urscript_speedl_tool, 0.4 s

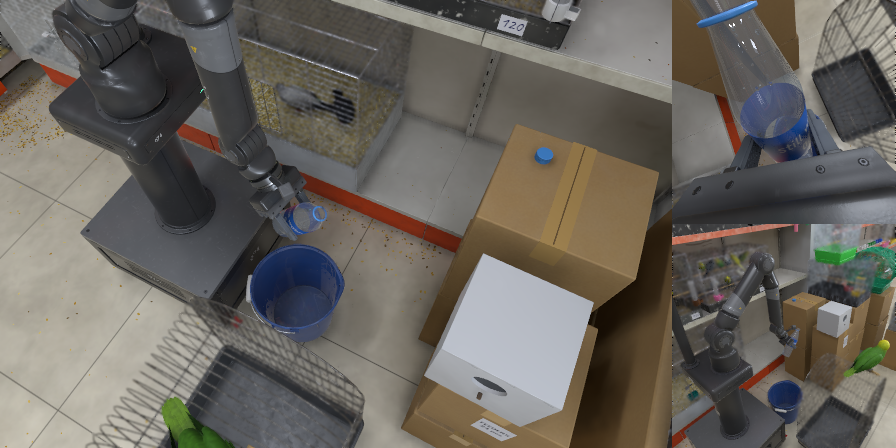R -96 869 506, 43 85 -31, -60 1 -80, 57. Camera 1579, -2 86 50, 100 2 0

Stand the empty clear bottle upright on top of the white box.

speedl(in_tool([0.281, -0.004, -0.110, 0.00, 0.51, 0.00]), a=5)
rq_move(136)
